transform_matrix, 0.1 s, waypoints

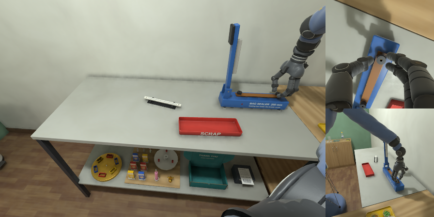R 502 -930 102, 1 0 -100, -97 24 -1, 31, tips 0 -27 176, 15 26 178, -15 27 178. Camera 130 -45 589, 69 -32 -65, -42 -91 0
matrix: -0.241 -0.970 0.008 0.502 -0.970 0.241 0.000 -0.930 -0.002 -0.008 -1.000 0.102; gripper: 0.031; thumb: 0.000 -0.027 0.176; index: 0.015 0.026 0.178; middle: -0.015 0.027 0.178

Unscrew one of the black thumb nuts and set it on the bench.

matrix: -0.662 -0.749 0.006 0.501 -0.749 0.662 -0.002 -0.931 -0.002 -0.006 -1.000 0.102; gripper: 0.032; thumb: 0.000 -0.027 0.177; index: 0.015 0.027 0.177; middle: -0.015 0.027 0.177
